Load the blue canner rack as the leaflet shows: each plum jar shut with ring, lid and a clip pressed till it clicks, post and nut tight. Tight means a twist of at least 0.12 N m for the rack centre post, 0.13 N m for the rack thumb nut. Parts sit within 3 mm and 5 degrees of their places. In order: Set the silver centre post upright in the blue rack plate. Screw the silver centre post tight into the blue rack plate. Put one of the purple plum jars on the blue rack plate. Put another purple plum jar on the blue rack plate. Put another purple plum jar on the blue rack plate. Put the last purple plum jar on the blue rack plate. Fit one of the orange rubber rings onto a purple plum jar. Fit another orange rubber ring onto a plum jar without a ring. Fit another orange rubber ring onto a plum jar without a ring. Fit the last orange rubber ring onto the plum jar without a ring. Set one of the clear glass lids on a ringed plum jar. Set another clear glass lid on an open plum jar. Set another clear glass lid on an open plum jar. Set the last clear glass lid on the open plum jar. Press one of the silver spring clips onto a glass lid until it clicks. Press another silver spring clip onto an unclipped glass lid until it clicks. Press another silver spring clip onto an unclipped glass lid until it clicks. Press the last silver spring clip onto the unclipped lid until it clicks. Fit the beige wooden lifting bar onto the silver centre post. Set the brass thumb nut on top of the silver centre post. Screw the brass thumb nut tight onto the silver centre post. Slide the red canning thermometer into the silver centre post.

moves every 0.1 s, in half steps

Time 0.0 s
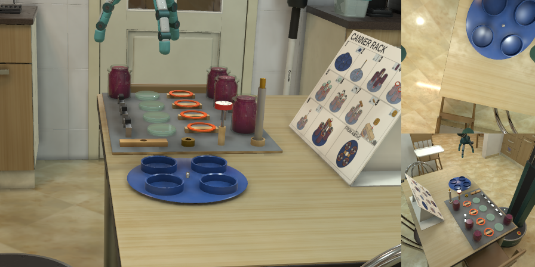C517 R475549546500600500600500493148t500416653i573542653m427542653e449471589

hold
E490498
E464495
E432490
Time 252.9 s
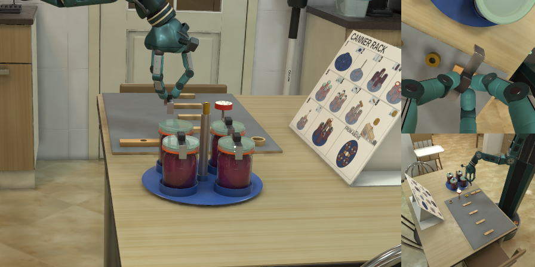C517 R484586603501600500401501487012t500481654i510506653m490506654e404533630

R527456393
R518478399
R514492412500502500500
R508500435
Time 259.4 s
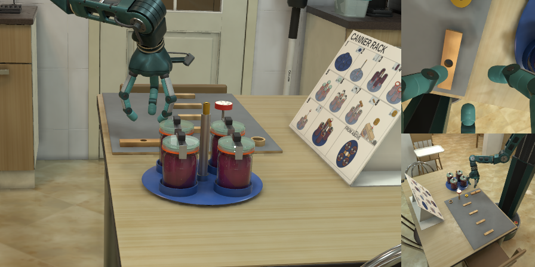C517 R473603610500600500494500400054t500465653i530517652m469518653e415530622

R487532531500458500500
R488526525500468500500
R491518518500478500500
R494512511500486500500
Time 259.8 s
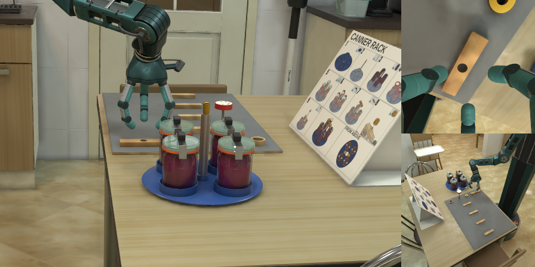C517 R471608615500600500516500401054t500465653i530517652m469518653e417530624

R497506505500492500500
hold
hold
R500520500
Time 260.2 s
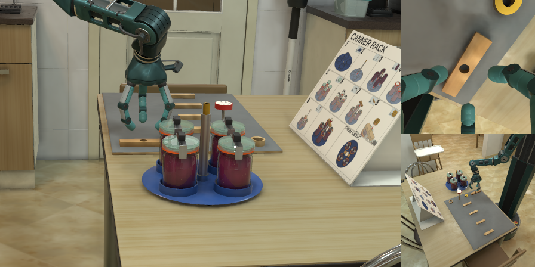C517 R471609615500600500518500402054t500465653i530517652m469518653e417530624

R500540500500502500500
R500542500
R500534500
R502524500
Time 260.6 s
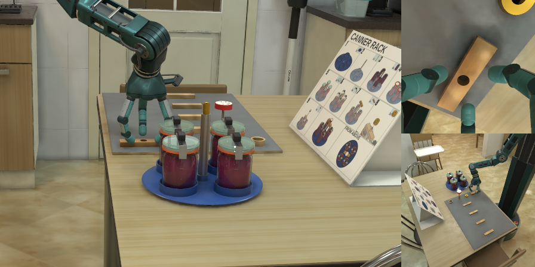C517 R471617615500600500518500402054t500465653i530517652m469518653e421529622

R500516500
R500508500
R500506500
hold
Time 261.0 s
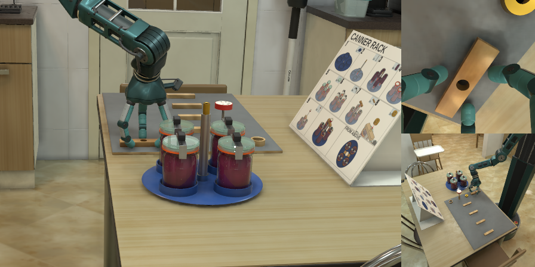C517 R471619615500600500518500402054t500465653i530517652m469518653e422528621

hold
hold
Rt500510501i494497501m506496501
hold
Rt500511500i494496501m507496501
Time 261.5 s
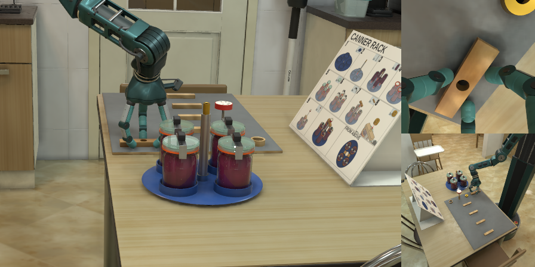C517 R471619615500600500518500402042t500473654i526515653m474515654e423528621

Rt500507499i493496499m508495499
Rt500507498i492495499m509495498
Rt500510497i492495498m509495497
Rt500513496i492495499
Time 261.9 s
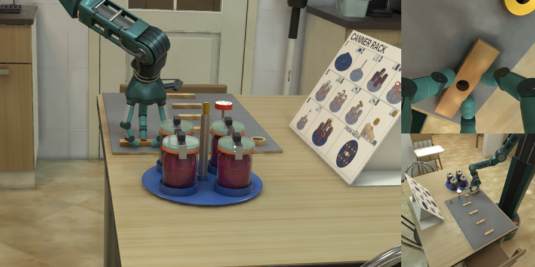C517 R471619615500600500518500402033t500474654i521512653m479512653e423528621

Rt500517494i491495497
Rt500519492i490494496
Rt500520491i488493495
hold
hold
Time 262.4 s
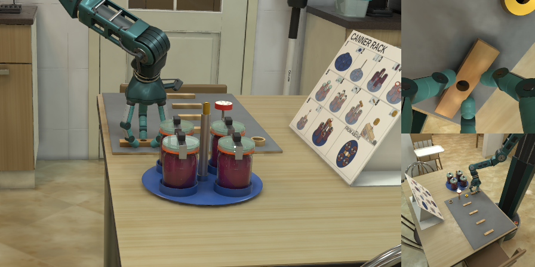C517 R471619615500600500518500402032t500475654i521512654m479512653e422528621

R502488500500502500500
R506476499500504500500
R517462495500510500500
R531452490500520500500
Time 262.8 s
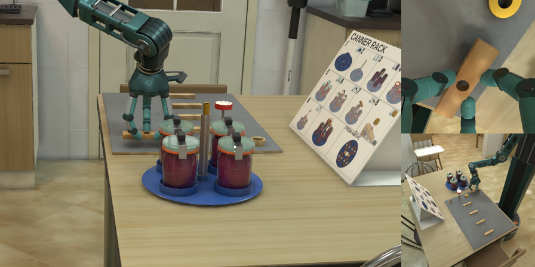C517 R474613614500600500512500401032t500475654i521512654m479512653e421529622

R544448484500530500500
R551448476500538500500
R552444464500546500500
R546438453500552500500
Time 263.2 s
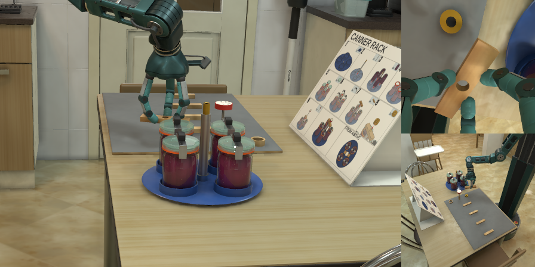C517 R484601608500600500481500402032t500475654i521512654m479512653e423527620

R536436444500556500500
R527436438500556500500
R520436433500556500500
R516436432500556500500
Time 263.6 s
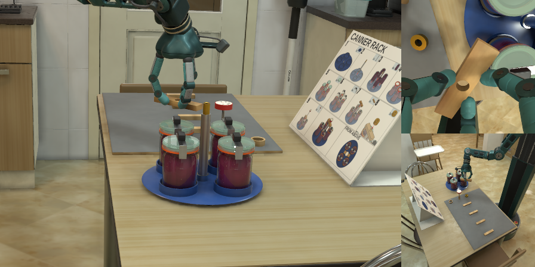C517 R490587594500600501443500418032t500475654i521512654m479512653e424526616

R513436430500556500500
R515438430498556500500
R518446434498554500500
R520458435498554500500
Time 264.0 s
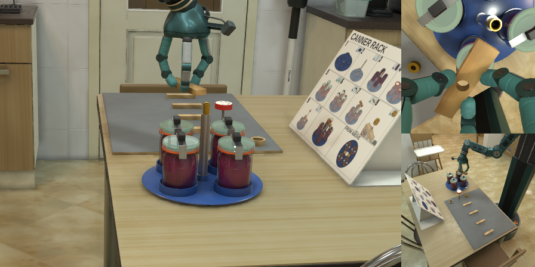C517 R493575580500600500415500448032t500475654i521512654m479512653e426524611

R522476441500552500500
R523488447500548500500
R518494456498540500500
R516494466498530498500
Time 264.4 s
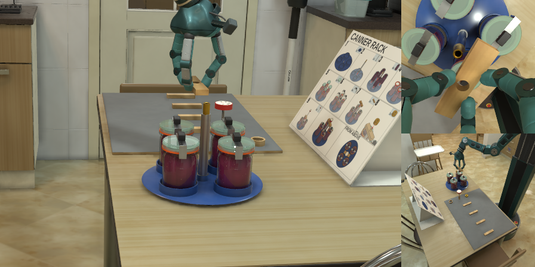C517 R498572569500600501402500479032t500475654i521512654m479512653e429521606

R512496477498522498500
R508496486500514500500
R505498493500506500500
hold
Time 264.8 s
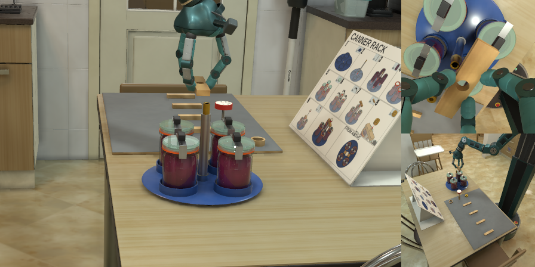C517 R499572566500600501401500488032t500475654i521512654m479512653e431520605

R500500500498500500500
hold
hold
R513510504502500498500
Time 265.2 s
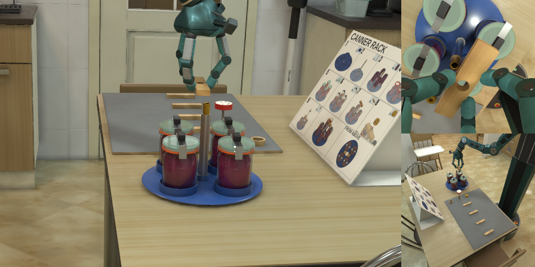C517 R499572566500600500401500488032t500475654i521512654m479512653e430520605

R525520505501500496500
R521524504
R508522500
R500518500
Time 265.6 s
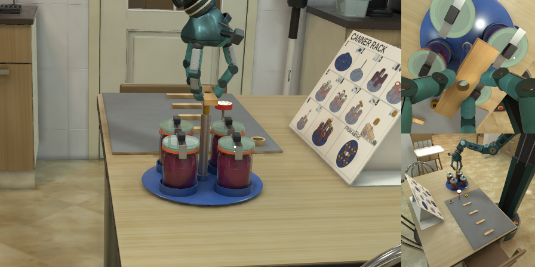C517 R503577567501600501401501488032t500475654i521512654m479512653e432519605

R498514500
R498512500
R500512500
R500512500
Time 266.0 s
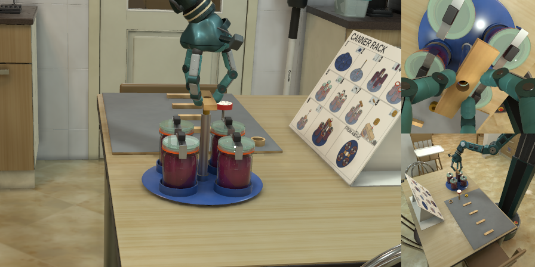C517 R503579567502600500401502488032t500475653i521512654m479512653e432519605

R500516500
R500524500t500504499i491495497
R500528500
R502522500i493496497
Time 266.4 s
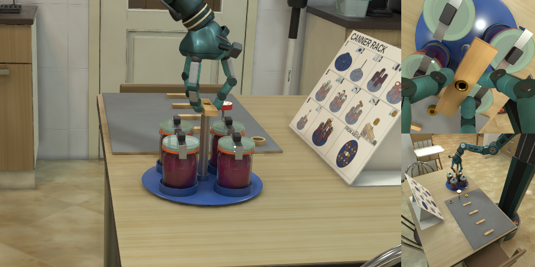C517 R503583567501600501401501488031t500473654i518510653m480512653e432519605

R502510500t500507498i497498499m503498499
R500504502
R500502502i498498499
hold
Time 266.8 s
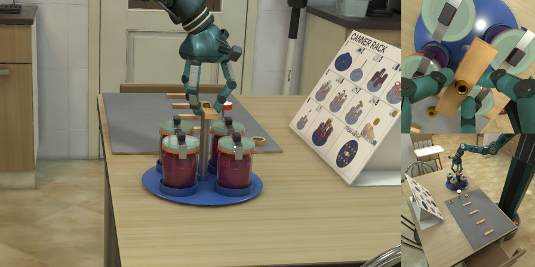C517 R503584567502600500401502488031t500473654i518511653m480512653e433519604

hold
Rt500505498i498499499m502499499
Rt500502500i499500500m501500500
Rt500499500i501500500m499500500
